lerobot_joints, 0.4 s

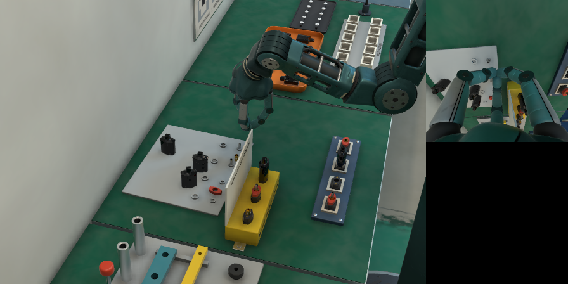R joints -59 7 108 -29 -87 -137, 317 293 87, 0 -1 -100, -98 -18 0, 0, tips 0 -9 150, 6 4 149, -7 4 149. Torso joints 739. Base. Camera -737 895 979, 71 -34 -62, -43 -90 0
{"j1.pos": -59.3, "j2.pos": 6.8, "j3.pos": 108.2, "j4.pos": -29.1, "j5.pos": -86.8, "j6.pos": -137.2, "grip.pos": 0, "thumb_x.pos": 0.0, "thumb_y.pos": -8.9, "thumb_z.pos": 149.6, "index_x.pos": 6.1, "index_y.pos": 3.5, "index_z.pos": 149.3, "middle_x.pos": -7.4, "middle_y.pos": 4.3, "middle_z.pos": 149.0, "t1.pos": 739.5, "forward.pos": 0.0, "left.pos": 0.0, "turn_left.pos": 0.0}

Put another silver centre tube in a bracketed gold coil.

{"j1.pos": -58.5, "j2.pos": 10.0, "j3.pos": 102.8, "j4.pos": -29.1, "j5.pos": -84.2, "j6.pos": -136.1, "grip.pos": 8, "thumb_x.pos": 0.0, "thumb_y.pos": -14.2, "thumb_z.pos": 152.1, "index_x.pos": 12.2, "index_y.pos": 7.1, "index_z.pos": 152.7, "middle_x.pos": -13.0, "middle_y.pos": 7.2, "middle_z.pos": 152.6, "t1.pos": 739.5, "forward.pos": 0.1, "left.pos": 0.0, "turn_left.pos": 0.0}
